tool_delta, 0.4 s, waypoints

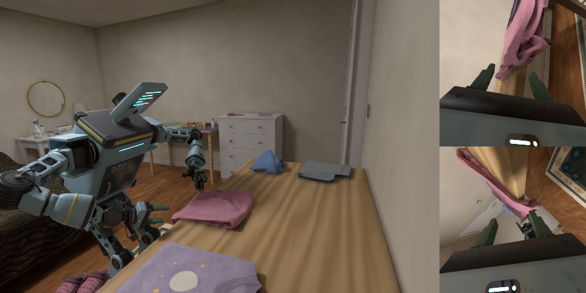R -260 507 926, 78 28 56, -47 85 23, 67. L -108 530 1258, 37 10 -93, -12 99 6, 73. Base. Camera 1333, -1 24 97, 100 4 0

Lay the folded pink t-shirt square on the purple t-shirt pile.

R508510506518507476505 L492504508505508505503 B500500500
